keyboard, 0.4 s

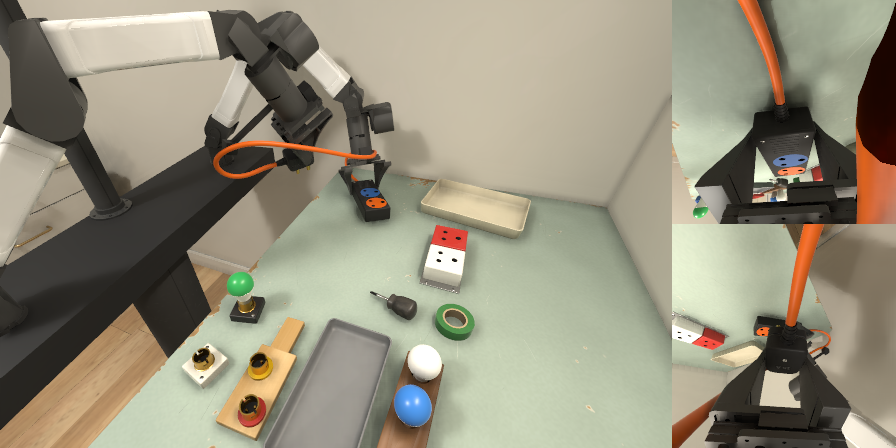R -82 260 606, 40 82 41, -49 -19 85, 43. L 65 446 782, 13 89 -43, 98 -5 20, 75. Camera 466, -2 59 81, 100 3 0

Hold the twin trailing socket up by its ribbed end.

R> x10 L> a2 s3 i20 e1 j8
